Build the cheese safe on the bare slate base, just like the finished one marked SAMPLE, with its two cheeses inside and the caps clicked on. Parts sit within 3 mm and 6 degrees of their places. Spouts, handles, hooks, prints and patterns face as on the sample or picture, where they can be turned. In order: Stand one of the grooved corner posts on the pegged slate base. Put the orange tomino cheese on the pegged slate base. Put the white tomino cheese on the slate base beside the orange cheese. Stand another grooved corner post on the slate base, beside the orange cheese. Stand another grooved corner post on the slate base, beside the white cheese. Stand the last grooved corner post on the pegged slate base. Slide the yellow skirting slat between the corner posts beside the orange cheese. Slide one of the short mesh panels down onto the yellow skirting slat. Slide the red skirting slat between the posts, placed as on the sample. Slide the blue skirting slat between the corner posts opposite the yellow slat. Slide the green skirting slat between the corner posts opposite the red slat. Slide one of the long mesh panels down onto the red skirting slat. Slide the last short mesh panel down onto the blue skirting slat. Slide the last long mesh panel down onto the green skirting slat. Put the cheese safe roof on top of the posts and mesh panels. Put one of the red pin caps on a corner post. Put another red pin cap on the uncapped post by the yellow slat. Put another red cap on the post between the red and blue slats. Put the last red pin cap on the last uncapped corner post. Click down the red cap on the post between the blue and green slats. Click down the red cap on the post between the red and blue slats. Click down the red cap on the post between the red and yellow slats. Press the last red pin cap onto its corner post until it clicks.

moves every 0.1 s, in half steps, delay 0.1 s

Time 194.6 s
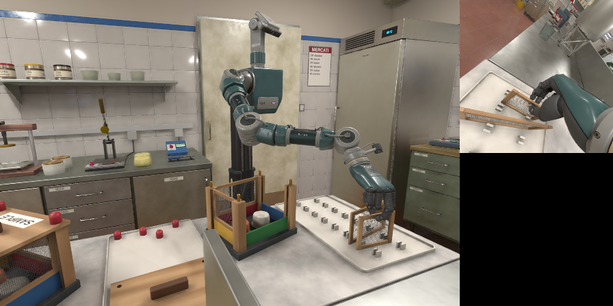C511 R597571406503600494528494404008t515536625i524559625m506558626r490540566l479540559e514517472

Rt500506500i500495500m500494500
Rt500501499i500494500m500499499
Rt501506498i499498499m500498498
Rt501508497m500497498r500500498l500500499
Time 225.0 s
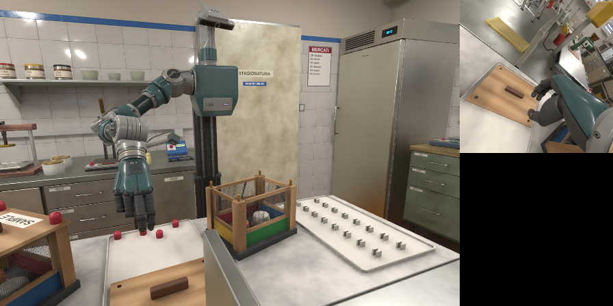C511 R450559374502600498537497407027t515526624i524568626m506568625r490540566l479539560e391514465

R551572463496494500500
R537568473496494500500
R524558484
R510542495
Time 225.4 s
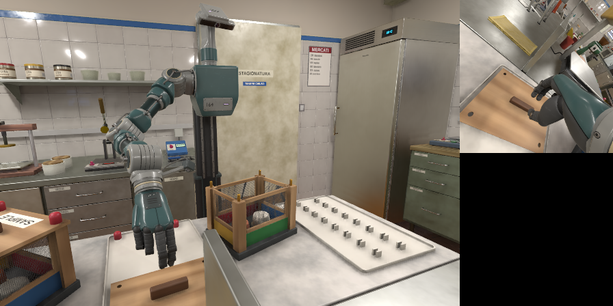C511 R461574365503600496541495409027t515526624i524568626m506568625r490540566l479539560e406520460

R504528500
hold
hold
R501498503
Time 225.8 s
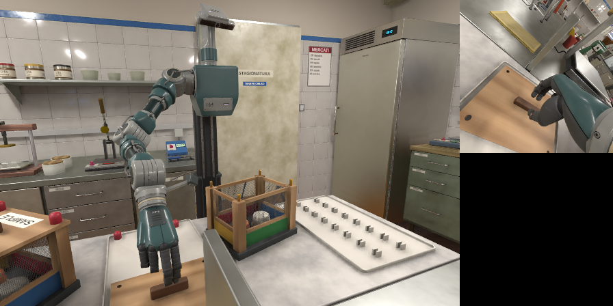C511 R462581364503600495541494409027t515526624i524568626m506568625r490540566l479539560e410522460

hold
R501500503
R501508503498500499500
R498518503
R498528503
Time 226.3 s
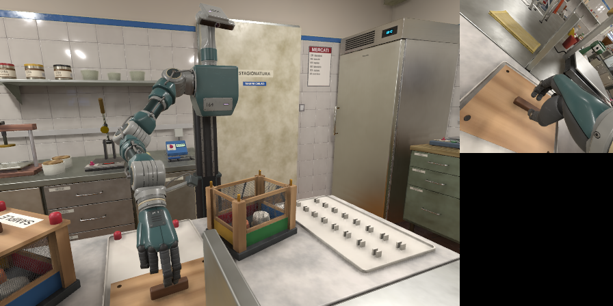C511 R462582363504600494541493409027t515526624i524568626m506568625r490540566l479539560e411522460

R501528503
R502524504
R502514504
R501506503
